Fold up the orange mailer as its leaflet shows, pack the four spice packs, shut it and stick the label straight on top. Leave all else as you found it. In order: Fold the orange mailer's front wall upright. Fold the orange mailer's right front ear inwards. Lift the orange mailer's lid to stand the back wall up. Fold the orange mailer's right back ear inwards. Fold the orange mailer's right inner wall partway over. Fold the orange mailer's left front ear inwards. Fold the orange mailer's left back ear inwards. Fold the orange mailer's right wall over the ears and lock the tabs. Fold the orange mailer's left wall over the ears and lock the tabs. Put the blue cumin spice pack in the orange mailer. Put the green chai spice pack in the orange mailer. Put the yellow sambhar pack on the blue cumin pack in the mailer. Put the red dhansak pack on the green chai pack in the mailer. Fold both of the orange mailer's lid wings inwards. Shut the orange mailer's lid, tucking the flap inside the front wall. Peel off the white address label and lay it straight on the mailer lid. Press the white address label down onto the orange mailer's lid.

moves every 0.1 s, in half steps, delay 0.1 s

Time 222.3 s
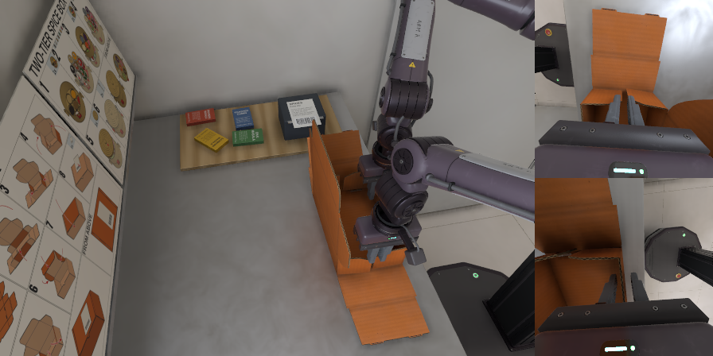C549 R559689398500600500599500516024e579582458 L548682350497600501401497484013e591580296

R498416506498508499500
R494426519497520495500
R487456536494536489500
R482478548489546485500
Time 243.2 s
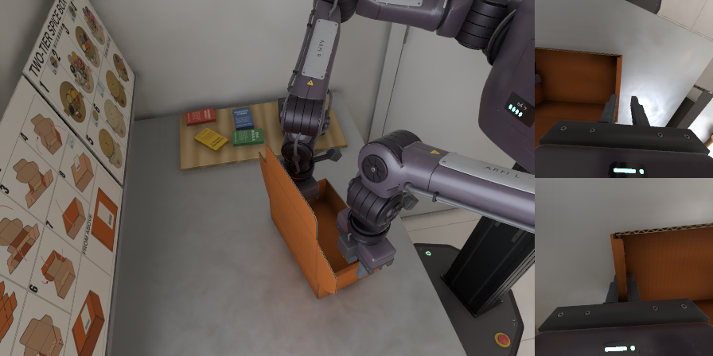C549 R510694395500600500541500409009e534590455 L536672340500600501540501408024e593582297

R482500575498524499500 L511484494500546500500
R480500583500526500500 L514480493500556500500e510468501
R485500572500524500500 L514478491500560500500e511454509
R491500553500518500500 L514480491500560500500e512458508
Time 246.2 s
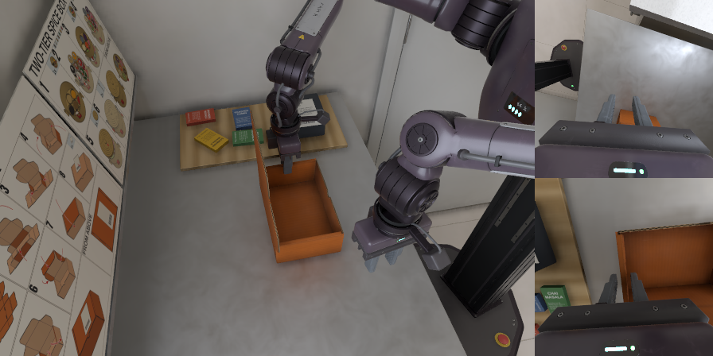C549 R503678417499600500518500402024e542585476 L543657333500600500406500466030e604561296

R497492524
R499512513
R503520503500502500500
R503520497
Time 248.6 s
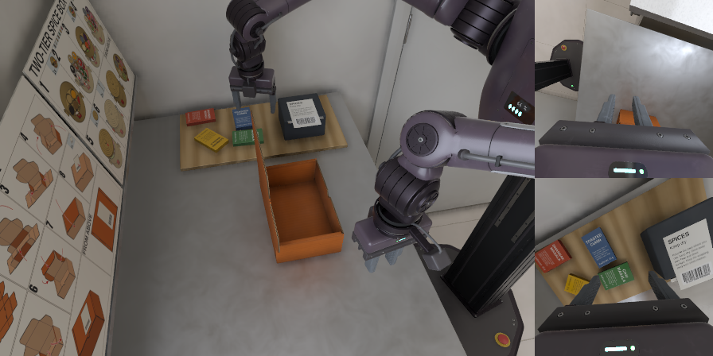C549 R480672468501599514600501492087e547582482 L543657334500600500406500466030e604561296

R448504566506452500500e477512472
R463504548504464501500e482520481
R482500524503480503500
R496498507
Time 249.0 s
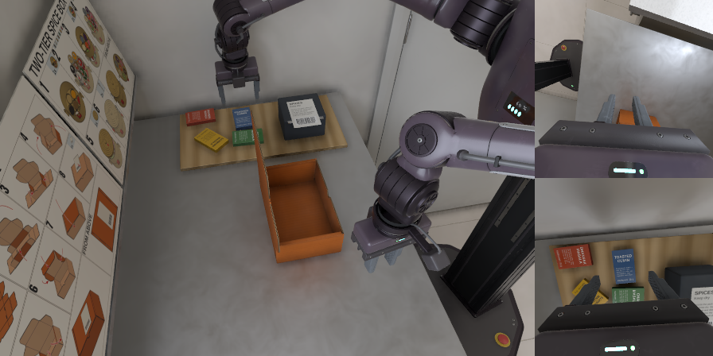C549 R471673479497599517598500519087e545585479 L543657333500600500406500466030e604561296

R503496500502500501500
hold
R503502497
R506526500500498500500
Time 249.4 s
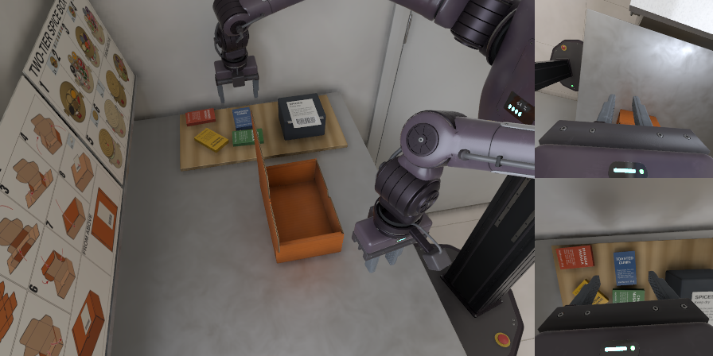C549 R471673479496598517598500519087e545585479 L543657333500600500406500466030e604561296

R509552502500496500500e493534499
R510568504
R506570502500498500500
R504556501e488534487
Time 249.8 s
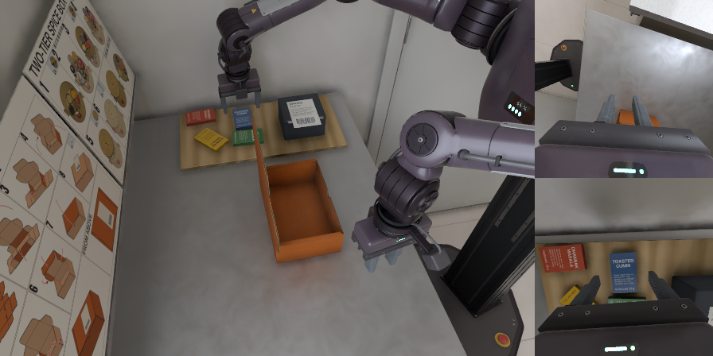C549 R472685480497598517598500521087e544590479 L543657334500600500406500466030e604561296

R504540498e491530492
R504520498
hold
R504496498
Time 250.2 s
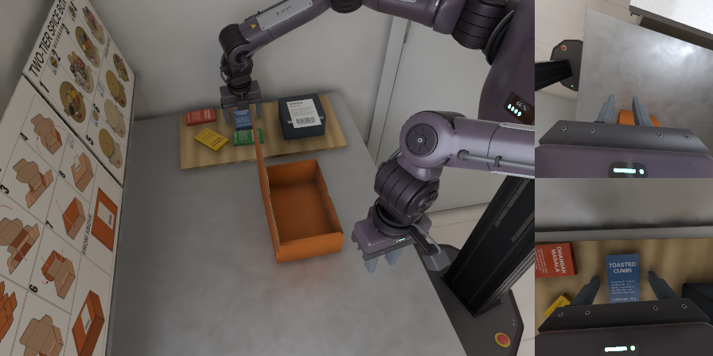C549 R472693480497598517598500522087e543595478 L543657333500600500406500466030e604561296

R504496498499500502461
hold
hold
hold
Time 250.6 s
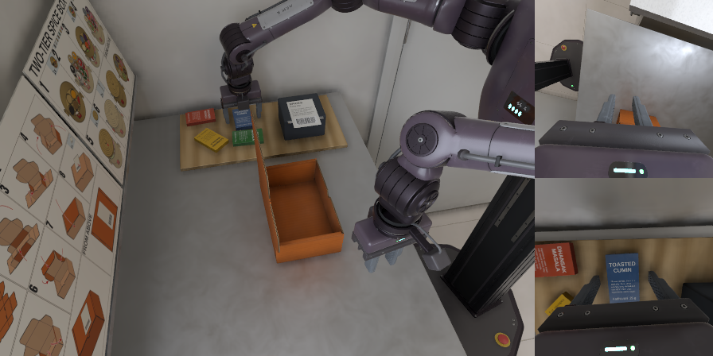C549 R472693480496599517598500522087e543595479 L543657333500600500406500466030e604561296

hold
hold
hold
hold
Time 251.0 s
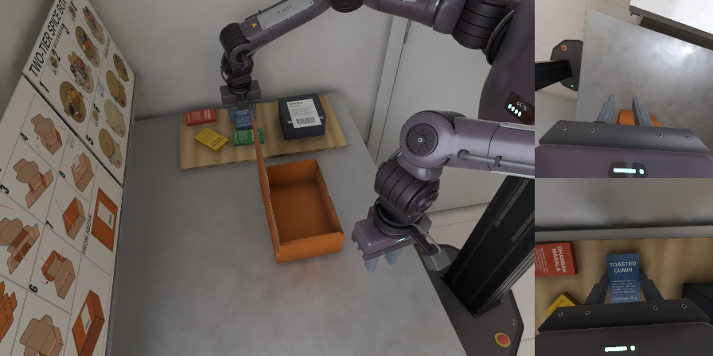C549 R472693480496599517598500522054e543595479 L543657333500600500406500466030e604561296

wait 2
R504496498500500500493
R504492498
R503468500
R503440500
R508414497
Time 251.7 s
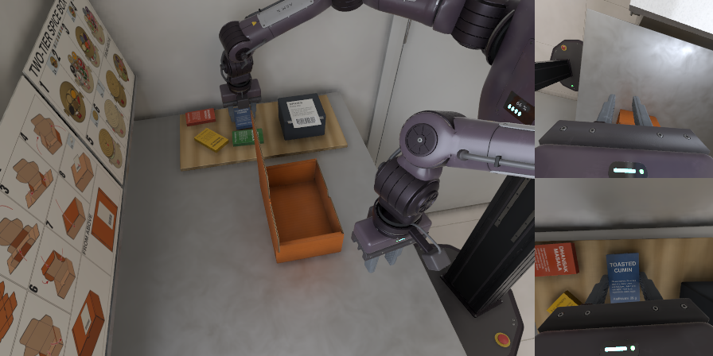C549 R472689480496599517598500522054e544593480 L543657333500600500406500466030e604561296

R515402489
R535414469
R556440445e521472521
R572468430501502498500e521474518
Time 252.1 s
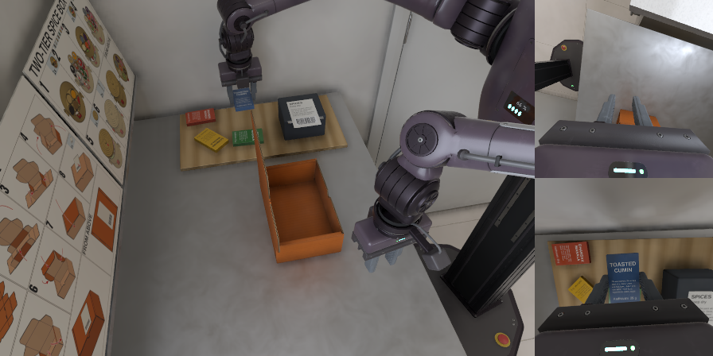C549 R477670475495599516598501522053e550586486 L543657333500600500406500466030e604561296

R579488423e516476512
R580498421e510482506
R577500419e503482497
R572502415e492480485
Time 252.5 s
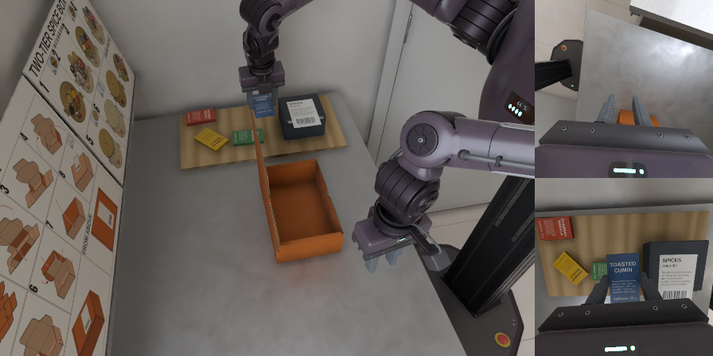C549 R493667459496598517598501521053e553582489 L543657333500600500406500466030e604561296

R565500408498502499500
R553500400
R542502395
R531502392e455474423
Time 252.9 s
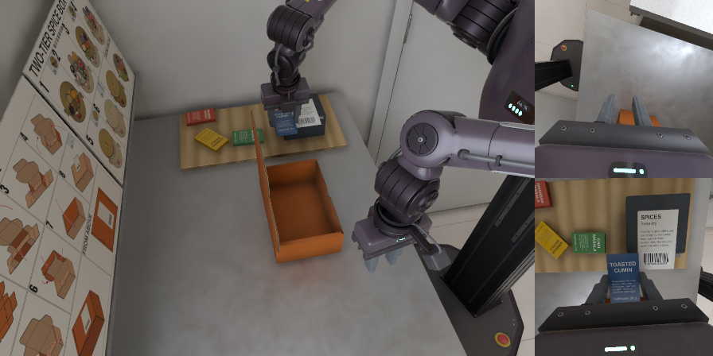C549 R505668438496598517598501520053e548578482 L543657334500600500406500466030e603561296

R521502391500502500500e456472414
R519500391e463468403
R519500391e468474400
R517500393e471490403
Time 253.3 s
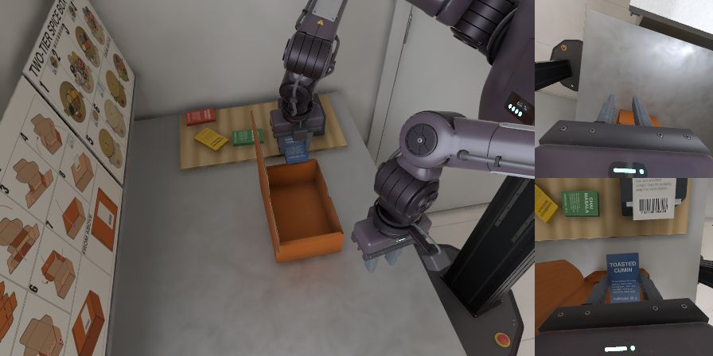C549 R509668417496598518598500519053e542573467 L543657333500600500406500466030e603561296

R517500393e475498404
R516500391
R514504393
R514522403
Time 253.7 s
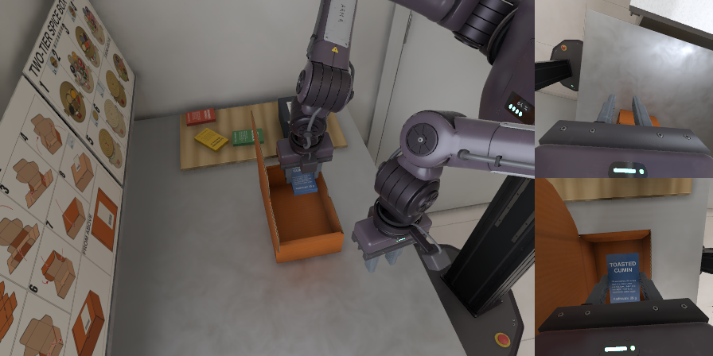C549 R512669393496598517598500519053e537571446 L543657333500600500406500466030e603560296

R510544419
R506574454
R500592484
R497582500500500500504
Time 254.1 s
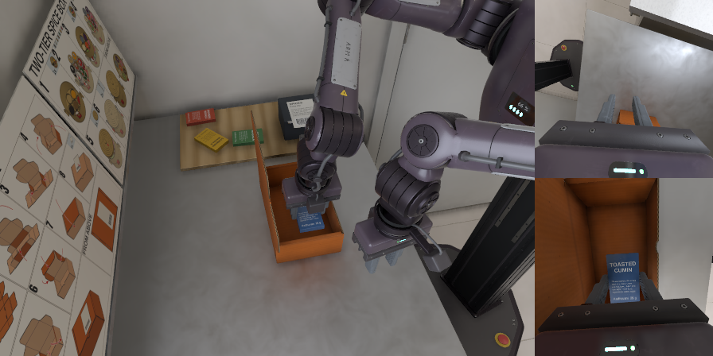C549 R514679376497598518598500519053e535579429 L543657333500600500406500466030e603560296

R499562504
R500540503499500502500
R502524501499500502517
hold
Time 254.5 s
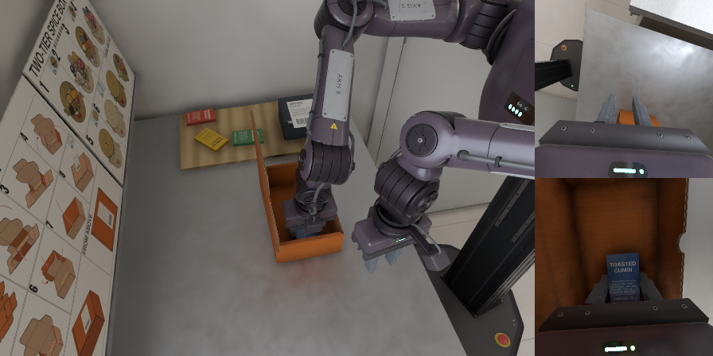C549 R513694376497598517598500519060e533588425 L543657333500600500406500466030e603560296

hold
R502498501
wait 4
R503498503
hold
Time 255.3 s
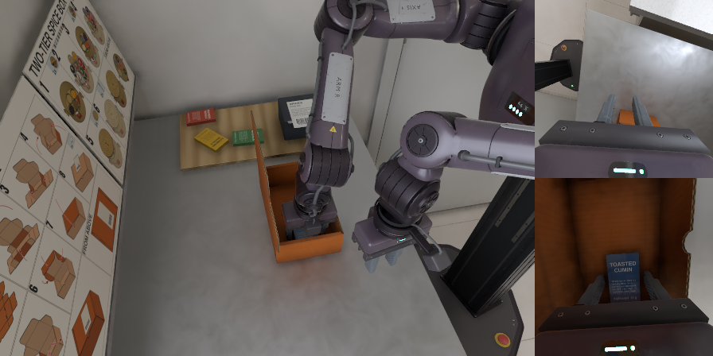C549 R513695376496598517598500519070e533588425 L543657333500600500406500466030e603560296

hold
hold
R504470501
R504438501
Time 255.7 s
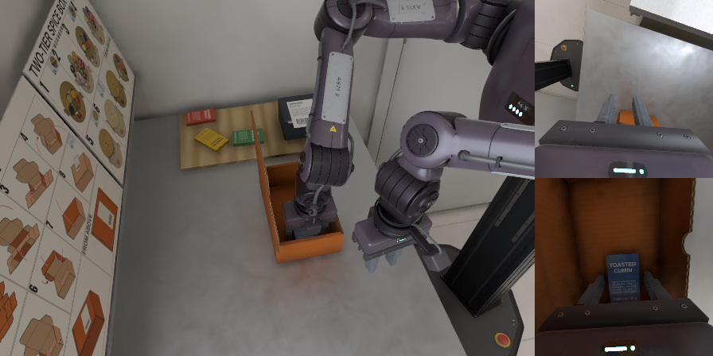C549 R514693376496598517598500519070e533587426 L543657333500600500406500466030e603560296

R506412502e508450512
R506400508500498500517e514436515
R501414535500492500500e512444537
R494440567498484499500e510460567
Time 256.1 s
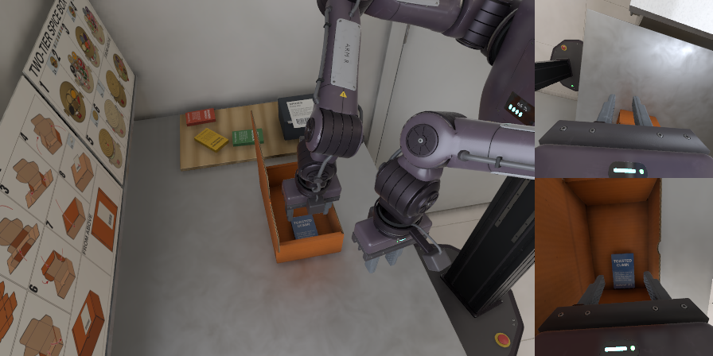C549 R514673379495599517598501522070e535574433 L543657333500600500406500466030e604561296

R488468593497478497500e508476587
R485488604497476497500e512488596
R486496610498474499500
R486496607498472499500
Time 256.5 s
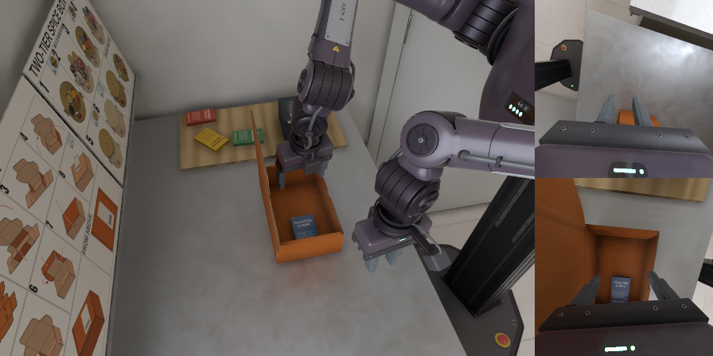C549 R511669398495599514593500537087e537570449 L543657333500600500406500466030e604560296

R487494606498472499500
R484494606498472499500
R478496603497468497500e539512580
R472498601498462496500e539516571
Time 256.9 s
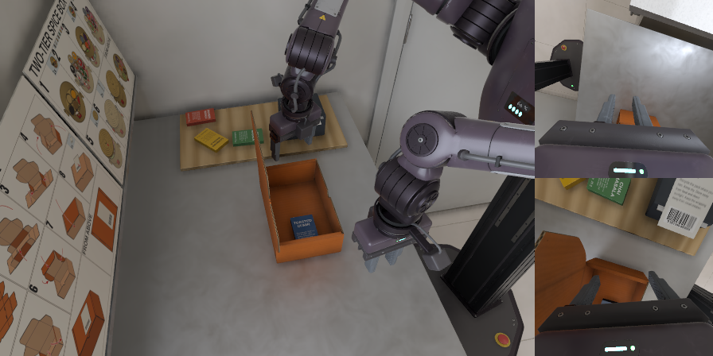C549 R506668425493599509580500560087e547573477 L543657334500600500406500466030e604561296

R458502593498450496500e529532558
R446506586498440496500e517538539
R437508575498434493500e502530515
R429510565498430493500e488522495
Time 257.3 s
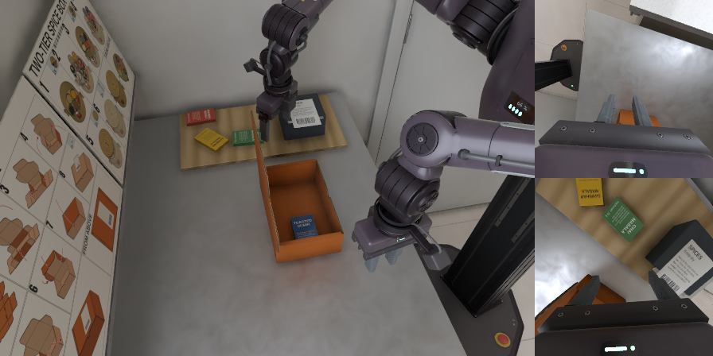C549 R494670444495600504548499588087e552580487 L543657334500600500406500466030e604561296

R427512558498428493500e477514477
R433512555498430493500e469512465
R445508545497442495500
R461504532497456497500
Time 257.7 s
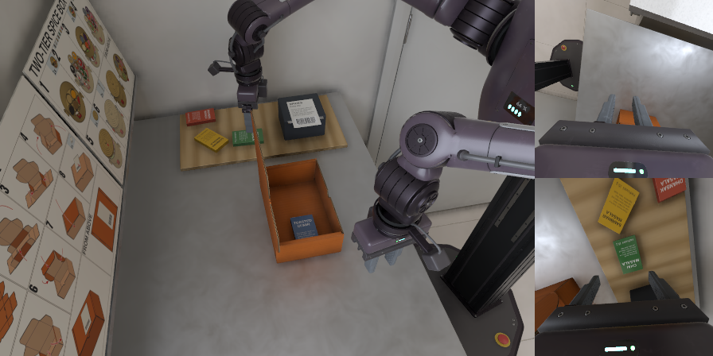C549 R480673455499600501504499600087e548583483 L543657333500600500406500466030e604561296

R480500517500476500500
hold
hold
hold
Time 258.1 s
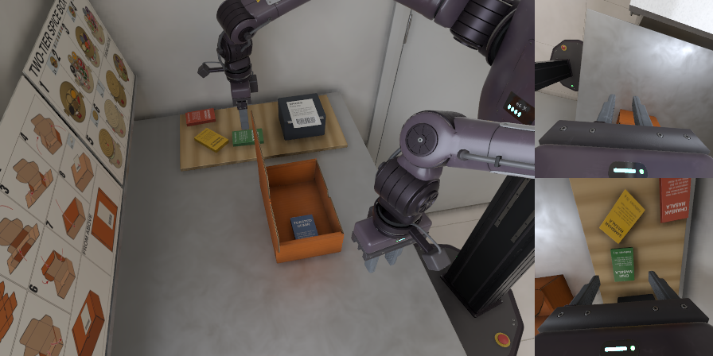C549 R476673459500600500489500599087e545583479 L543657333500600500406500466030e604561296

hold
hold
R504498498
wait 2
R508526499e493518496
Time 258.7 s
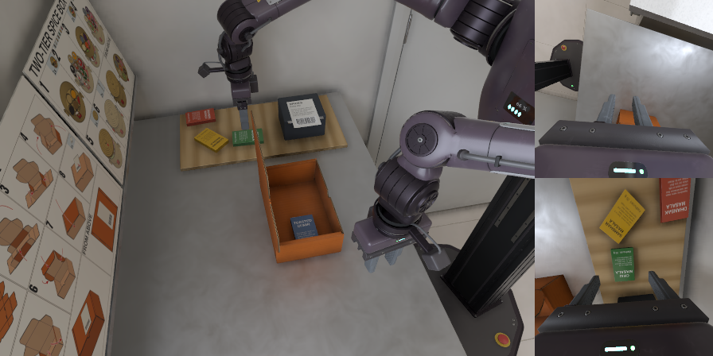C549 R476673458500600500489500599087e545583479 L543657333500600500406500466030e604561296

R511554499e493538502
R511570502e490542496
R509570502e491538495
R507556501e491536492
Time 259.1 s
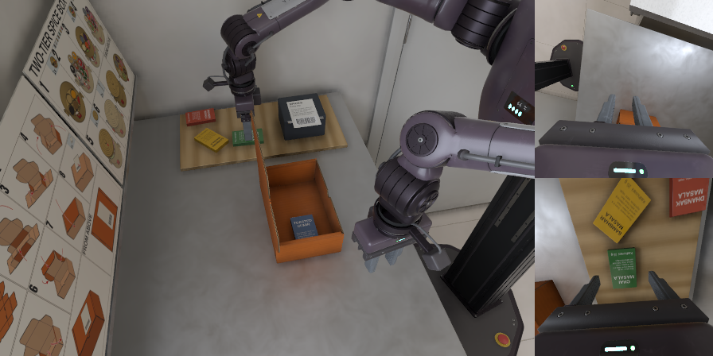C549 R477686459500600500489500599087e544589480 L543657334500600500406500466030e604561296

R504538498e491532489
R503518497
R504504498
hold
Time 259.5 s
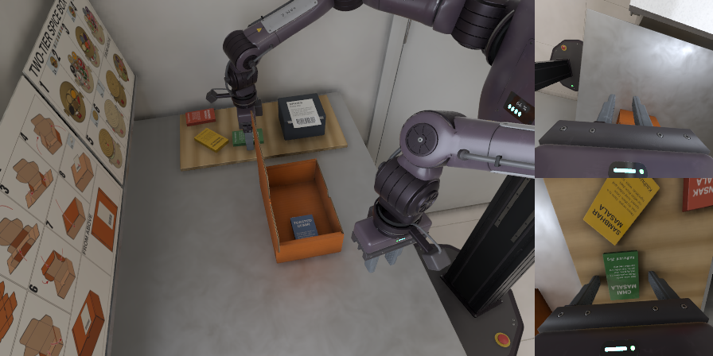C549 R477693459500600500489500599087e543595479 L543657333500600500406500466030e604561296

R504498498500498500461
hold
R503498500500500500500
R503496500
